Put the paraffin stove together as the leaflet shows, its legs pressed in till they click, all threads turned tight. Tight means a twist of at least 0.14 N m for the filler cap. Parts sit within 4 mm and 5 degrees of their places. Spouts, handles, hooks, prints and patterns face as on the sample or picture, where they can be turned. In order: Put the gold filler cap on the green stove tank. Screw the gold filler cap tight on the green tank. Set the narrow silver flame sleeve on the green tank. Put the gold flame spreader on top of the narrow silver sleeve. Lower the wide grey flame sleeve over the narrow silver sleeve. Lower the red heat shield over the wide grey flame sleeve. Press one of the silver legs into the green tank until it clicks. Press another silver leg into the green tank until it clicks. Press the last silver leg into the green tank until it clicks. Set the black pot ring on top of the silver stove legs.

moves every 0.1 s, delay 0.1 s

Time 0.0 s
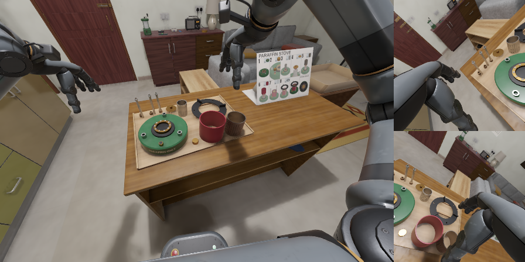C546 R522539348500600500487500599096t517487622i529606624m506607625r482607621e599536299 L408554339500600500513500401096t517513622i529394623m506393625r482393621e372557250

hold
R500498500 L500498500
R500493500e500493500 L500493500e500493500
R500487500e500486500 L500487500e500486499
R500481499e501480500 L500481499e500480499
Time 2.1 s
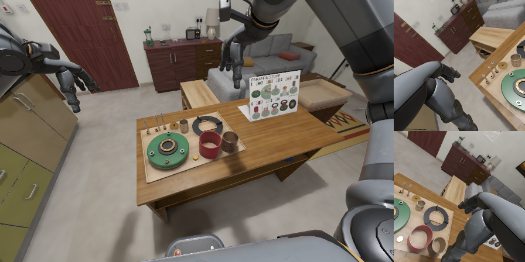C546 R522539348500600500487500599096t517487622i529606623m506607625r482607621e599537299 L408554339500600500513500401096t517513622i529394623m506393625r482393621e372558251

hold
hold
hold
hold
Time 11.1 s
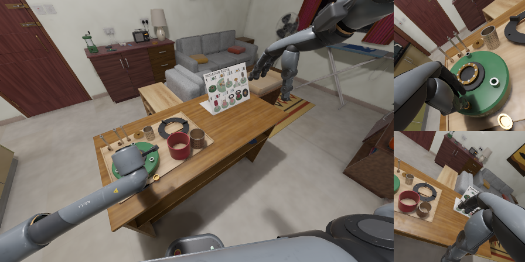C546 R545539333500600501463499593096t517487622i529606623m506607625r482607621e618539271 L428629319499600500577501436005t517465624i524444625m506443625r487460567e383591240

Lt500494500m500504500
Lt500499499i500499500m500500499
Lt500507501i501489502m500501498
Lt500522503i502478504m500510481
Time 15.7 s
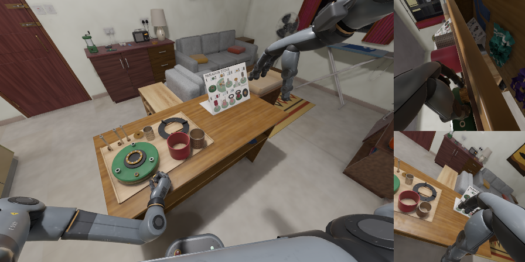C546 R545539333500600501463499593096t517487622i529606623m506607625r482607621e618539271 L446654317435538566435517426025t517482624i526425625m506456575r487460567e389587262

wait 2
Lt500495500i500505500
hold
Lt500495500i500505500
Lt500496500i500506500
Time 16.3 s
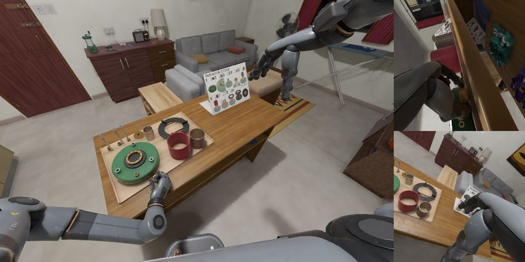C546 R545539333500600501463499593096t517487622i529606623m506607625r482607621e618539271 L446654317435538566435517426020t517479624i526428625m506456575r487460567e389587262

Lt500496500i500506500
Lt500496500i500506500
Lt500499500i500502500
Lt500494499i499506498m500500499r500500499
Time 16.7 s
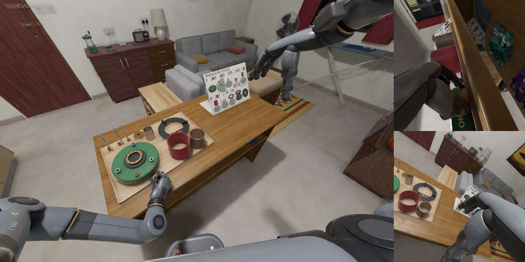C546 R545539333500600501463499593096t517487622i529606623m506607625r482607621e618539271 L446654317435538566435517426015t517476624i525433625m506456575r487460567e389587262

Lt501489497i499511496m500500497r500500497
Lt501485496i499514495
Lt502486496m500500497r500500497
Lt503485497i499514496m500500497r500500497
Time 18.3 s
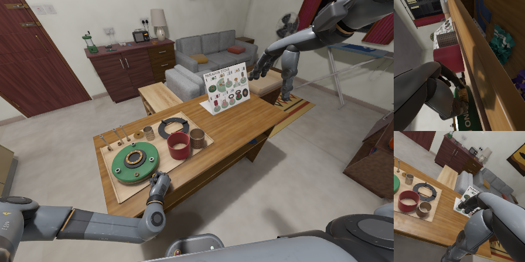C546 R545539333500600501463499593096t517487622i529606623m506607625r482607621e618539271 L447650317436544563436516425012t516474623i525435625m506455564r487458557e387585261

L504495503487500486500e488480498
L505495504484500484500
L506496504482500483500
L506496504481500481500
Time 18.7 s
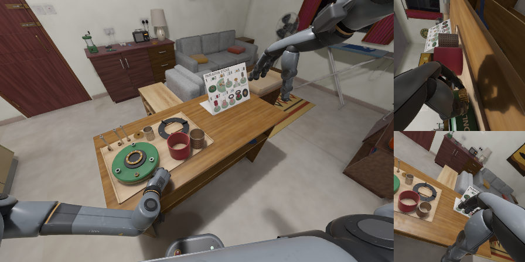C546 R545539333500600501463499593096t517487622i529606623m506607625r482607621e618539271 L449650318449569551439512422012t516474623i525435625m506455563r487458557e382577261

L505498505480500480500
L505498506479500479500
L506499506478500479500e492473500
L506500506478501479500e496476503
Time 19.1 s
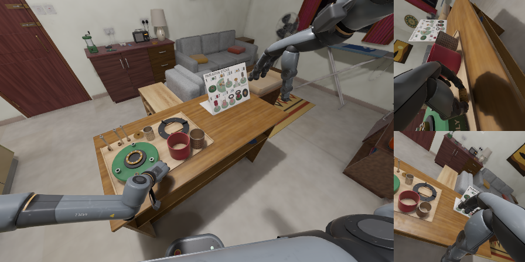C546 R545539333500600501463499593096t517487622i529606623m506607625r482607621e618539271 L452650320474593525442506419012t516474623i525435625m506455563r487458557e377566258

L506502505479501480500e498479505
L505502505480500481500e501481509
L504503505482499482500e504483513
L504504505484500484500
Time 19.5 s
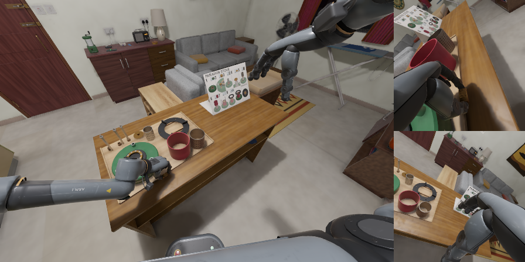C546 R545539333500600501463499593096t517487622i529606623m506607625r482607621e618539271 L456651321504600495442498418012t516474623i525435625m506455563r487458557e376556261

L504504503486500486500
L504504503488500489500
L502504502492500492500
L501503501495499495500
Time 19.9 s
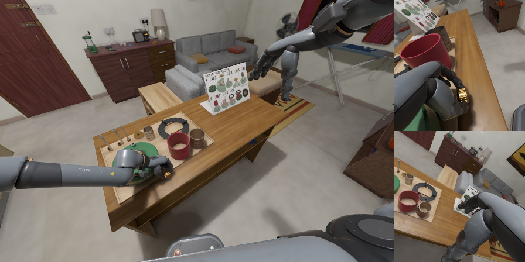C546 R545539333500600501463499593096t517487622i529606623m506607625r482607621e618539271 L458652322523594475441493419012t516474623i525435625m506455563r487458557e380548270

L500502500
hold
hold
hold
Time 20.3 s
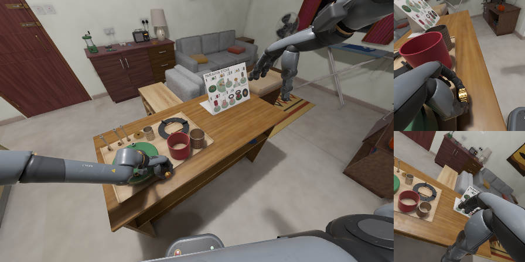C546 R545539333500600501463499593096t517487622i529606623m506607625r482607621e618539271 L458653322526593473442493419012t516474623i525435625m506455563r487458557e382546274

hold
L500502500
L500505500
L500505499
L500504500
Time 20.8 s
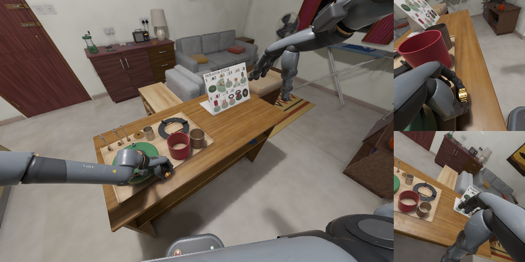C546 R545539333500600501463499593096t517487622i529606623m506607625r482607621e618539271 L458654322526593473442492419012t516474623i525435625m506455563r487458557e382547274

L500503500
L501503500
L500503500
hold
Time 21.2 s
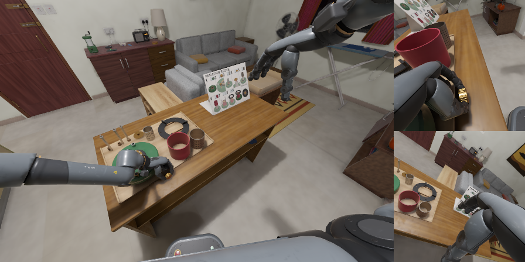C546 R545539333500600501463499593096t517487622i529606623m506607625r482607621e618539271 L459656322526593473442492419012t516474623i525435625m506455563r487458557e382549274

L500502500
L500502500
L500502500
L500502500
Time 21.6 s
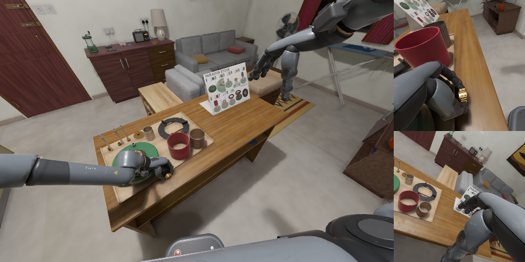C546 R545539333500600501463499593096t517487622i529606623m506607625r482607621e618539271 L458657322526593473442492419012t516474623i525435625m506455563r487458557e382550274

hold
L500500500
hold
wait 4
L500500499t502492499i499509498
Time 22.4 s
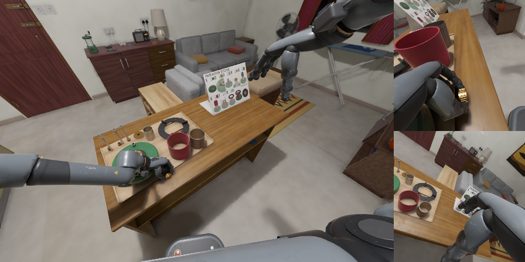C546 R545539333500600501463499593096t517487622i529606623m506607625r482607621e618539271 L458657322526593473442492419012t517474623i525435625m506455563r487458557e382550274

Lt500499500i500502500
Lt500501500i500499500
L500500500t500501500i500499500
Lt500502500i500498500
Lt500502500i500498500
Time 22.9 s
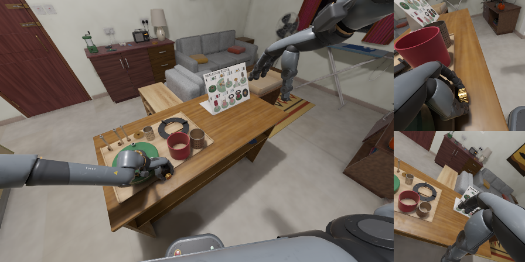C546 R545539333500600501463499593096t517487622i529606623m506607625r482607621e618539271 L458657322526593473442492419015t516476623i525433625m506455563r487458557e382550274

Lt501507500i501492500m500501503r500501503
Lm500502507r500501505
Lt500505500m500502508r500502507
Lt500502500m500501507r500501506
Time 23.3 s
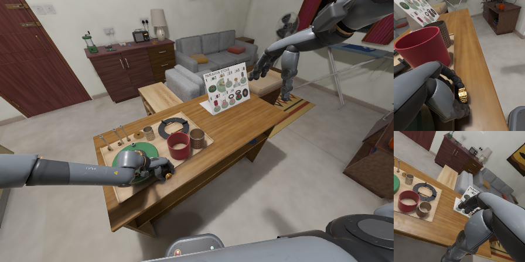C546 R545539333500600501463499593096t517487622i529606623m506607625r482607621e618539271 L458657322526593473442492419023t517481623i526427625m506456566r487459559e382550274

Lm500499505r500500505
Lm500499504r500500503
hold
Lr500500501
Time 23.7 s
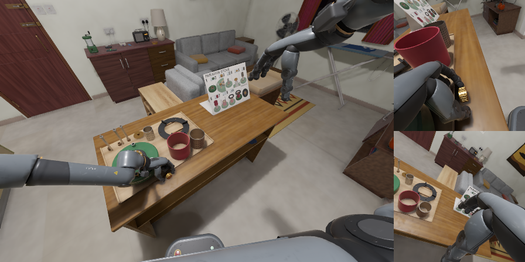C546 R545539333500600501463499593096t517487622i529606623m506607625r482607621e618539271 L458657322526593473442492419026t517483623i526425625m506456573r487460566e382550274

L501500499501501501500
L502500498505501505500
L502499498510501510500
L501498497513500512500
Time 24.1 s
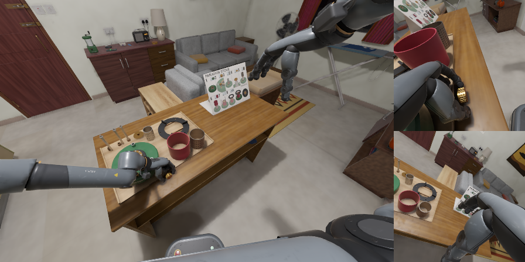C546 R545539333500600500463499593096t517487622i529606623m506607625r482607621e618539270 L459657322520595477441493419026t517483623i526425625m506456575r487460567e381552271

L501498497515500514500
L502499497517501516500
L504499497519501517500
L505500496520501518500
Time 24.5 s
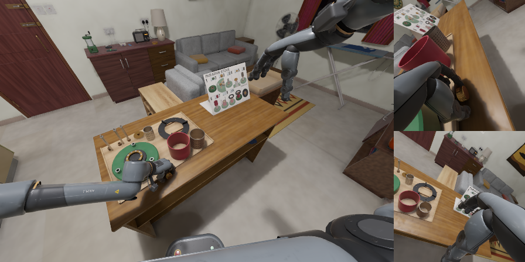C546 R545539333500600501463499593096t517487622i529606623m506607625r482607621e618539271 L459657322498600500441499419026t517483623i526425625m506456575r487460567e378564262

L504500496521501519500e508525498
L504500496522501520500e512525503
L504502495522500520500e515527505
L504502496521500520500
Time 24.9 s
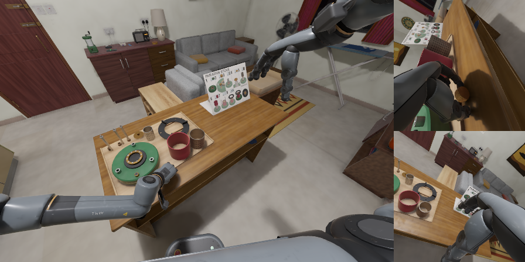C546 R545539333500600501463499593096t517487622i529606623m506607625r482607621e618539271 L460656321469590531440507421026t517483623i526425625m506456575r487460567e381575260

L504502496521501519500
L503503497520501518500
L502503496518501517500
L502502497517500516500
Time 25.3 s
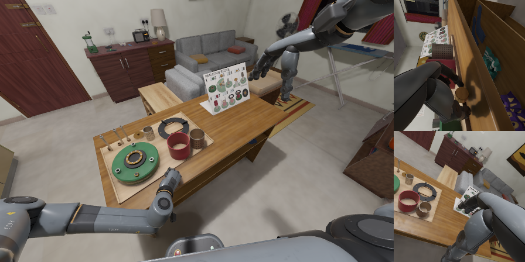C546 R545539333500600501463499593096t517487622i529606623m506607625r482607621e618539271 L460656320448564556436514424026t517483623i526425625m506456575r487460567e389587262

L502503498515500514500e518516506
L502503498512500511500
L501502499509500508500
hold
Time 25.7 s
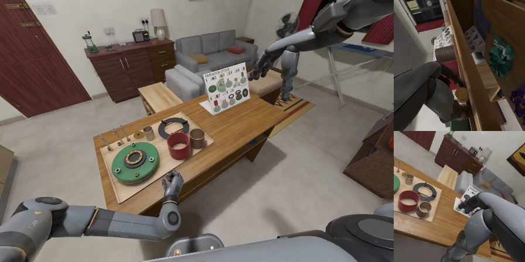C546 R545539333500600501463499593096t517487622i529606623m506607625r482607621e618539271 L461656319438540567433516428026t517483623i526425625m506456575r487460567e397595264

hold
hold
L500500500
Lt500499500i500502500
L501499502t500495500i499506500
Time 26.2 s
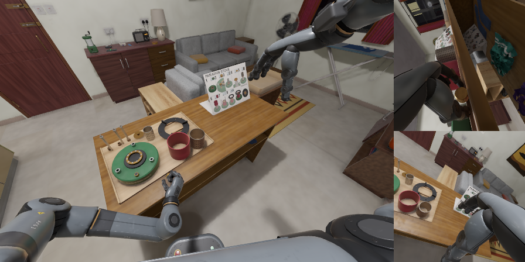C546 R545539333500600501463499593096t517487622i529606623m506607625r482607621e618539271 L461656319437538568432516428026t517483623i526425625m506456575r487460567e398596264

L501498504500501500500
Li500506500
Lt500496500i499506499
Li500506499
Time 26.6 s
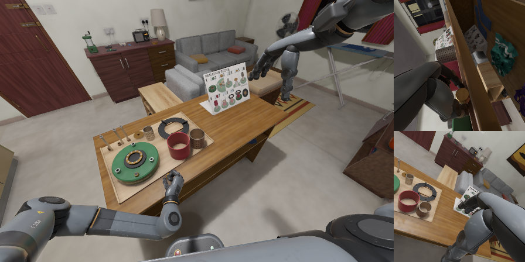C546 R545539333500600501463499593096t517487622i529606623m506607625r482607621e618539271 L461656320437538568432516429018t517478623i525431625m506456575r487460567e398595264

Lt500497500i500506500
Lt500501500i500500501
Lt501494499i500504499m500500499r500500499
Lt501488497i499509496m500500497r500500497
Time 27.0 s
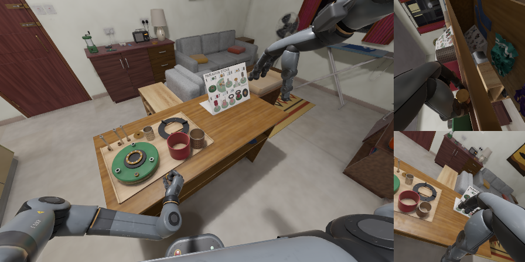C546 R545539333500600501463499593096t517487622i529606623m506607625r482607621e618539271 L461656320437538568432516429016t517478624i525435626m506456575r487460567e398595264

Lt501485497i499513495
Lt501487497m500500497r500500497
Lt502486497i499513496m500500497r500500497
L500499500m500500497r500500497
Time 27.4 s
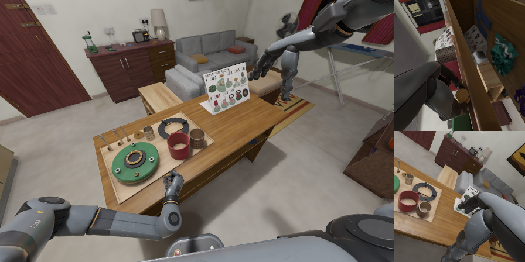C546 R545539333500600501463499593096t517487622i529606623m506607625r482607621e618539271 L461656320437538568432516429012t515475623i525436624m506456571r487460563e398595264

L499494500501497496500m500500497r500500497
L499487500501492491500m500500497r500500497
L497479499502488486500
L494474498503485481500t504487497m500500497r500499497
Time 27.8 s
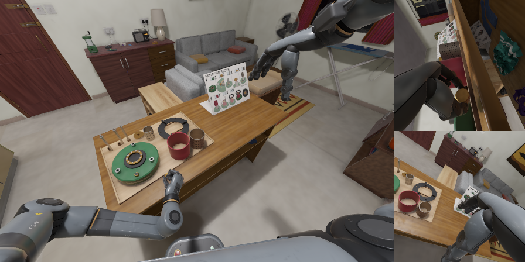C546 R545539333500600501463499593096t517487622i529606623m506607625r482607621e618539271 L461652320436543564440523424012t515475623i525436624m506456568r487460560e397596263

L492476498503483479500e497503491
L491480498503482479500e499504491
L491483499503482479500m500499498r500499499
L490485499503482479500
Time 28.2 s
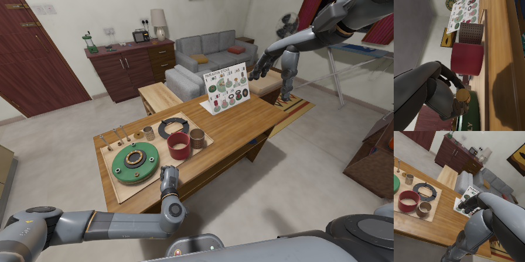C546 R545539333500600501463499593096t517487622i529606623m506607625r482607621e618539271 L457643319438561550472542414013t517475623i525436624m506456565r487459557e396597259

L489485498503482479500
L487485498503483480500
L486487498503483480500e496503488
L486488498503483479500
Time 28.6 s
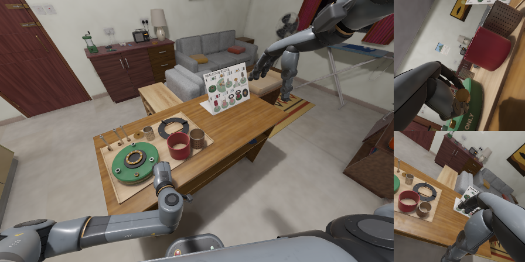C546 R545539333500600501463499593096t517487622i529606623m506607625r482607621e618539271 L452637318449577537510548413013t517475623i525436624m506455564r487458557e395600252

L486489499502483479500
L485489499502482480500
L482491498503482480500
L478492498503483479500e493499478
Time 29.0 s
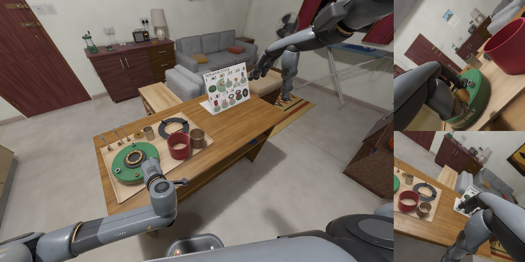C546 R545539333500600501463499593096t517487622i529606623m506607625r482607621e618539271 L446633317467590529548542423013t517475623i525436624m506455564r487458557e393601245

L475494498503483479500e490496476
L472497498503482479500e491495474
L471499498503482480500
L471500498503483480500
